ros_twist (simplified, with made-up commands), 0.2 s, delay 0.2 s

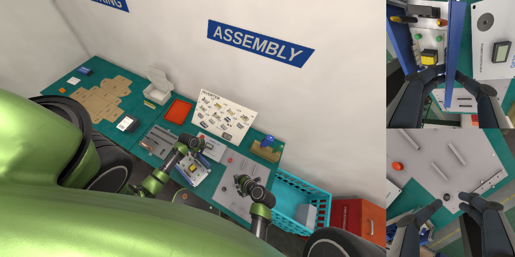R 283 -180 149, 1 0 -100, -73 -69 -1, 30, tips 0 -24 145, 12 23 146, -12 23 147. L 386 97 124, -18 -14 -97, 89 -45 -10, 8, tips 0 12 144, 12 -13 146, -12 -13 146. Base. Camera 93 24 1015, 45 18 -87, 36 -93 0

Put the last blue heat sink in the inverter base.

right_twist: {linear: {x: 0.000, y: 0.000, z: 0.000}, angular: {x: 0.00, y: 0.00, z: 0.00}}
right_gripper: {position: 0.031}
right_thumb: {thumb_x: 0.000, thumb_y: 0.000, thumb_z: 0.000}
right_index: {index_x: 0.000, index_y: 0.000, index_z: 0.000}
right_middle: {middle_x: 0.000, middle_y: 0.000, middle_z: 0.000}
left_twist: {linear: {x: 0.000, y: -0.001, z: -0.026}, angular: {x: -0.07, y: -0.04, z: 0.00}}
left_gripper: {position: 0.000}
left_thumb: {thumb_x: 0.000, thumb_y: 0.000, thumb_z: 0.000}
left_index: {index_x: 0.000, index_y: 0.000, index_z: 0.000}
left_middle: {middle_x: 0.000, middle_y: 0.000, middle_z: 0.000}
cmd_vel: {linear: {x: 0.000, y: 0.000}, angular: {z: 0.00}}
